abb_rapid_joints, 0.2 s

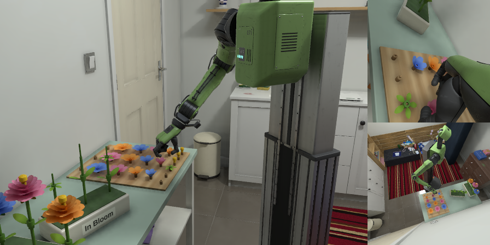R joints -50 54 110 -21 44, 267 -384 73, 3 -12 -99, 99 12 2, 27, tips 16 18 106, 16 77 108, 6 43 74, -10 40 66. Torso joints 811. Base. Camera 722 852 643, -38 -87 -30, -92 40 -1
MoveAbsJ [-49.8,53.7,109.8,-21.3,44.2], vmax, fine, tool0;
g_MoveTo 27.4;
Set_thumb [16.3,17.6,106.3];
Set_index [16.1,76.7,107.5];
Set_middle [6.3,43.4,74.3];
Set_ring [-10.2,40.3,65.8];
Set_torso [810.9];
Set_base [0.0,0.0,0.0];

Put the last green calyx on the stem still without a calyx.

MoveAbsJ [-52.1,55.3,108.6,-17.7,45.2], vmax, fine, tool0;
Set_thumb [16.2,17.3,106.2];
Set_index [16.5,76.3,107.4];
Set_middle [6.3,43.4,74.4];
